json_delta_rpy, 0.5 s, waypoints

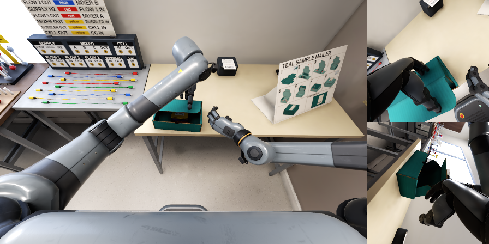R 497 -161 987, 93 -13 -35, 20 97 16, 44, tips 17 17 123, 26 77 124, 6 77 124, -15 77 121. L 549 -25 1029, -42 1 -91, -91 1 42, 92, tips 16 7 123, 29 -101 125, 6 -101 125, -17 -101 121. Base. Head 0 55. Camera 122 0 1483, 57 0 -82, 0 -100 0

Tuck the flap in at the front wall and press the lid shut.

{"right": {"position": {"x": 12.0, "y": -16.0, "z": 8.0}, "rotation": {"roll": 8.6, "pitch": 18.0, "yaw": -7.6}, "grip": 0.60, "thumb": {"thumb_x": -0.1, "thumb_y": -6.3, "thumb_z": 0.0}, "index": {"index_x": 0.3, "index_y": 5.5, "index_z": 0.0}, "middle": {"middle_x": 0.0, "middle_y": 5.6, "middle_z": 0.0}, "ring": {"ring_x": -0.4, "ring_y": 6.3, "ring_z": 0.0}}, "left": {"position": {"x": -0.9, "y": -0.8, "z": -0.5}, "rotation": {"roll": 0.0, "pitch": 0.2, "yaw": 0.0}, "thumb": {"thumb_x": 0.1, "thumb_y": -0.1, "thumb_z": 0.0}, "index": {"index_x": 0.3, "index_y": 0.1, "index_z": 0.0}, "middle": {"middle_x": 0.0, "middle_y": -0.3, "middle_z": 0.0}, "ring": {"ring_x": -0.4, "ring_y": -0.1, "ring_z": 0.0}}, "base": {"forward": -0.2, "left": 0.0, "turn_left": 0.0}, "head": {"pan": 0.6, "tilt": -0.1}}
